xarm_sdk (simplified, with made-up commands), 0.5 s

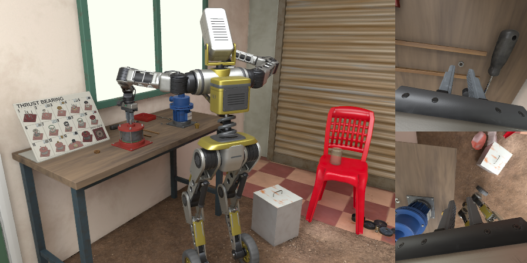R 419 -250 262, 0 0 -100, -67 -75 0, 24. L 527 368 53, 0 0 -100, 91 41 0, 26. Base. Camera -1360 750 591, 87 -39 -31, -41 -91 0
right.set_servo_cartesian([419.4, -249.8, 262.3, -180.0, 0.0, -41.7])
right.set_gripper_position(183)
left.set_servo_cartesian([526.9, 368.4, 53.2, -179.8, 0.1, 114.1])
left.set_gripper_position(203)
base.move(0.0, 0.0, 0.0)

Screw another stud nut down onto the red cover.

right.set_servo_cartesian([419.5, -250.0, 262.2, -180.0, 0.0, -41.7])
left.set_servo_cartesian([526.8, 367.8, 38.8, -180.4, -0.3, 112.0])
base.move(0.0, 0.1, 0.0)
